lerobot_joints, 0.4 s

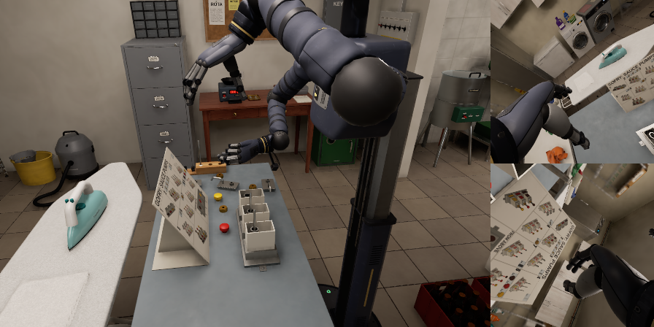R joints 23 49 -87 126 -62 -68 15, 427 -145 287, 91 -40 -13, 40 92 2, 21, tips 15 29 124, 23 64 126, 7 65 126, -10 40 66, -21 39 59. L joints 111 60 -73 126 85 -97 64, 440 218 611, 0 0 -100, -100 0 0, 96, tips 15 12 123, 21 -106 124, 4 -106 125, -13 -107 122, -28 -104 102. Torso joints 934. Base. Camera 450 927 807, -9 -88 -46, -99 11 -2
{"right_j1.pos": 23.5, "right_j2.pos": 48.9, "right_j3.pos": -87.2, "right_j4.pos": 126.0, "right_j5.pos": -62.5, "right_j6.pos": -68.4, "right_j7.pos": 15.0, "right_grip.pos": 22, "right_thumb_x.pos": 15.0, "right_thumb_y.pos": 28.6, "right_thumb_z.pos": 124.1, "right_index_x.pos": 23.3, "right_index_y.pos": 64.4, "right_index_z.pos": 125.6, "right_middle_x.pos": 6.8, "right_middle_y.pos": 65.4, "right_middle_z.pos": 125.8, "right_ring_x.pos": -9.7, "right_ring_y.pos": 40.4, "right_ring_z.pos": 65.9, "right_little_x.pos": -21.0, "right_little_y.pos": 38.6, "right_little_z.pos": 59.5, "left_j1.pos": 111.1, "left_j2.pos": 60.1, "left_j3.pos": -73.1, "left_j4.pos": 125.5, "left_j5.pos": 85.4, "left_j6.pos": -97.0, "left_j7.pos": 64.0, "left_grip.pos": 100, "left_thumb_x.pos": 15.1, "left_thumb_y.pos": 12.0, "left_thumb_z.pos": 123.1, "left_index_x.pos": 21.1, "left_index_y.pos": -105.7, "left_index_z.pos": 124.2, "left_middle_x.pos": 4.0, "left_middle_y.pos": -106.2, "left_middle_z.pos": 125.3, "left_ring_x.pos": -12.5, "left_ring_y.pos": -106.9, "left_ring_z.pos": 121.5, "left_little_x.pos": -28.1, "left_little_y.pos": -104.4, "left_little_z.pos": 102.2, "t1.pos": 933.7, "forward.pos": 0.0, "left.pos": 0.0, "turn_left.pos": 0.0}

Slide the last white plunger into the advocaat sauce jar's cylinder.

{"right_j1.pos": 24.7, "right_j2.pos": 64.3, "right_j3.pos": -86.4, "right_j4.pos": 119.8, "right_j5.pos": -69.9, "right_j6.pos": -60.0, "right_j7.pos": 35.9, "right_grip.pos": 22, "right_thumb_x.pos": 15.2, "right_thumb_y.pos": 28.8, "right_thumb_z.pos": 124.1, "right_index_x.pos": 23.3, "right_index_y.pos": 64.3, "right_index_z.pos": 125.8, "right_middle_x.pos": 6.8, "right_middle_y.pos": 65.4, "right_middle_z.pos": 125.8, "right_ring_x.pos": -9.7, "right_ring_y.pos": 40.4, "right_ring_z.pos": 66.1, "right_little_x.pos": -20.6, "right_little_y.pos": 38.4, "right_little_z.pos": 59.1, "left_j1.pos": 111.2, "left_j2.pos": 60.1, "left_j3.pos": -73.0, "left_j4.pos": 125.7, "left_j5.pos": 85.4, "left_j6.pos": -97.1, "left_j7.pos": 64.2, "left_grip.pos": 100, "left_thumb_x.pos": 15.1, "left_thumb_y.pos": 12.0, "left_thumb_z.pos": 123.1, "left_index_x.pos": 21.1, "left_index_y.pos": -105.7, "left_index_z.pos": 124.2, "left_middle_x.pos": 4.0, "left_middle_y.pos": -106.2, "left_middle_z.pos": 125.3, "left_ring_x.pos": -12.5, "left_ring_y.pos": -106.9, "left_ring_z.pos": 121.5, "left_little_x.pos": -28.1, "left_little_y.pos": -104.4, "left_little_z.pos": 102.2, "t1.pos": 934.0, "forward.pos": 0.1, "left.pos": 0.0, "turn_left.pos": 0.0}
